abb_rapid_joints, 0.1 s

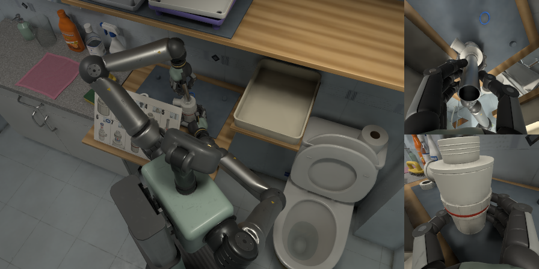R joints 56 -13 -95 94 2 -35 147, 332 445 47, 25 94 -22, 97 -26 2, 61, tips 0 -45 145, 23 37 146, 0 33 146, -23 33 146. L joints 23 139 -8 124 -73 48 -75, 321 455 224, 7 -2 -100, 97 -24 7, 27, tips 0 21 145, 23 -16 145, 0 -24 147, -23 -16 145. Torso joints 593. Base. Camera -128 -430 1339, 28 48 -83, 83 -56 -4
T_ROB_R: MoveAbsJ [55.6,-12.7,-94.5,93.6,2.5,-35.5,146.8], vmax, fine, tool0;
T_ROB_R: g_MoveTo 60.6;
T_ROB_R: Set_thumb [0.0,-44.8,144.9];
T_ROB_R: Set_index [23.0,36.6,146.0];
T_ROB_R: Set_middle [0.0,33.5,145.7];
T_ROB_R: Set_ring [-23.0,33.2,145.8];
T_ROB_L: MoveAbsJ [23.3,139.5,-7.7,123.5,-72.9,48.1,-74.9], vmax, fine, tool0;
T_ROB_L: g_MoveTo 27.2;
T_ROB_L: Set_thumb [0.0,21.1,144.7];
T_ROB_L: Set_index [23.0,-16.2,145.2];
T_ROB_L: Set_middle [0.0,-23.8,147.2];
T_ROB_L: Set_ring [-23.0,-15.9,145.1];
Set_torso [593.2];
Set_base [0.0,0.0,0.0];

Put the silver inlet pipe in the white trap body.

T_ROB_R: MoveAbsJ [55.6,-12.7,-94.6,93.6,2.5,-35.5,146.7], vmax, fine, tool0;
T_ROB_R: g_MoveTo 45.4;
T_ROB_R: Set_thumb [0.0,-11.1,137.9];
T_ROB_R: Set_index [23.0,18.7,141.8];
T_ROB_R: Set_middle [0.0,18.9,143.3];
T_ROB_R: Set_ring [-23.0,18.5,143.3];
T_ROB_L: MoveAbsJ [17.3,141.3,-5.3,121.5,-73.4,49.5,-75.4], vmax, fine, tool0;
T_ROB_L: g_MoveTo 12.6;
T_ROB_L: Set_thumb [0.0,14.3,142.7];
T_ROB_L: Set_index [23.0,-16.7,145.1];
T_ROB_L: Set_middle [0.0,-13.4,144.3];
T_ROB_L: Set_ring [-23.0,-16.5,145.1];
Set_base [0.0,0.1,0.0];
